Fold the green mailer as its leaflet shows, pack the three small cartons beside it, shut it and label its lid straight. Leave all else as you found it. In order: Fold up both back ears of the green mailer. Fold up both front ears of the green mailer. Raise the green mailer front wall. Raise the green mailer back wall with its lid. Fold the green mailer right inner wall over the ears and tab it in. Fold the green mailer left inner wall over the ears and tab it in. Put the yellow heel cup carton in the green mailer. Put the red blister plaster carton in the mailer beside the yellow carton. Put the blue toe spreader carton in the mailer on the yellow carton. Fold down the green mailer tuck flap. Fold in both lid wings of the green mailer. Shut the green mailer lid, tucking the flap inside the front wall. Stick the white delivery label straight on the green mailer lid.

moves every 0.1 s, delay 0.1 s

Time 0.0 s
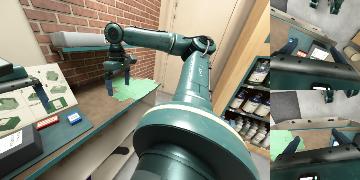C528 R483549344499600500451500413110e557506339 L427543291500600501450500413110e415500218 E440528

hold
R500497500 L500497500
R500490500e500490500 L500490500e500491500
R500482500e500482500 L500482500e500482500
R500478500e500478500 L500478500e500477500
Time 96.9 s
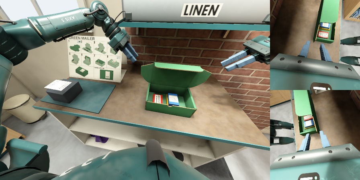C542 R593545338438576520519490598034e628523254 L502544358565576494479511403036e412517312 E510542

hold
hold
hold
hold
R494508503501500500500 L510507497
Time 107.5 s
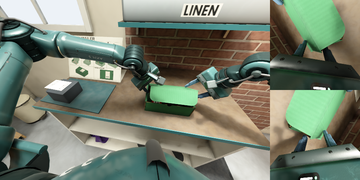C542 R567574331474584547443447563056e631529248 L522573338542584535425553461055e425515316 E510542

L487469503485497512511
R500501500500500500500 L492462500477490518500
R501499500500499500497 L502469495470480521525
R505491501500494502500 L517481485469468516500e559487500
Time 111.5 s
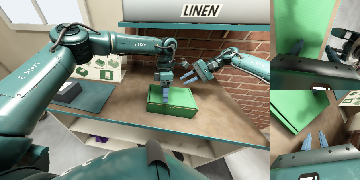C542 R571576356428569510449437559024e617538275 L535578325510594469482471406076e459519318 E510542

R516482479471524516500 L500507499e505511502
R511485476470524515493 L500505498497500501500e503507501
R509487475469523515500 L499498498
R508487476469522515492 L497491498
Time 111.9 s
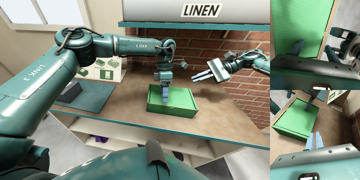C542 R576570348419558511483458589009e623537268 L535578325509594466483468407076e460520319 E510542

R508488477470521514500 L496485499
R507488479472519512500 L494482501
R505493486482512508500 L482482503
L467484506
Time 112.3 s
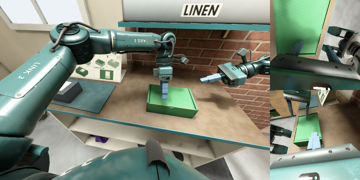C542 R580565339413547515516499599000e629537254 L531572325509593465482466407076e456517318 E510542

L453484509499497499500
R499500501500500500500 L445485511499493499497
L438486512500488499500e437490492
L435488513500483500500
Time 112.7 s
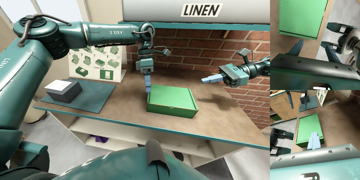C542 R580565339413547515517500599000e630537254 L513566329513593465488466407073e441515318 E510542

L433489513500481500497
L432491513500481499495
L432492513500480499500
L432494513499480500500e449505470
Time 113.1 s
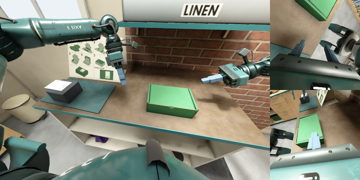C542 R580565339413547515517500599000e630537254 L484562335523593470514467407068e413513310 E510542

L432497513498479501500e455507469
L432499513497479501496e460510469
L431501513497478501500
L431501514497478501500
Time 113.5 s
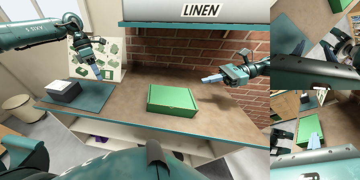C542 R580565339413547515517500599000e630537254 L452561341532592477545464418064e389518294 E510542

L430501514496478502500
L431502513496478502496
L431503513495477502500e486508482
L431504513494477501500e491505488
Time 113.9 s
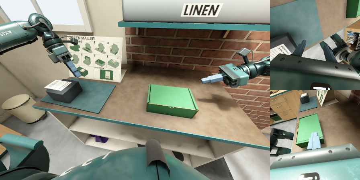C542 R580565339413547515517500599000e630537254 L423561346538591483569460440060e380524285 E510542

L431504514494477501500e496503495
L432505514494477501497
L437509513495481502500
L444514511496485502500
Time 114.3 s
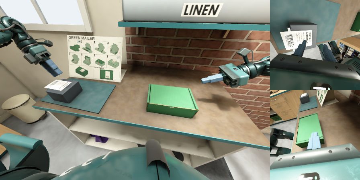C542 R580565339413547515517500599000e630537254 L398563351542590487583456466057e379525283 E510542

L454517509497490501500
L465517508499494501500
L481512505500498501500
hold
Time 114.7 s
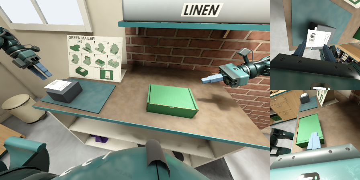C542 R580565339413547515517500599000e630537254 L380570354543590490587456479057e382527289 E510542

hold
hold
L500500501
L501501501
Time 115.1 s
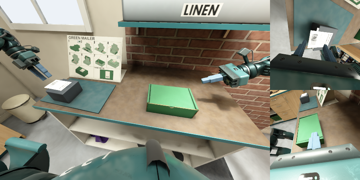C542 R580565339413547515517500599000e630537254 L380570354543590490587456479057e383527290 E510542

L504507499
L508514496
L508517496
L508516498
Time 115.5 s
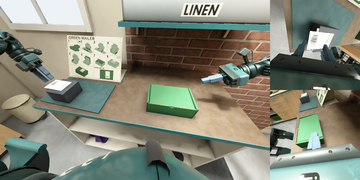C542 R580565339413547515517500599000e630537254 L382575353542590490587456478057e381529287 E510542

L507515499
L506513498
L504504498
L502495500500500500491
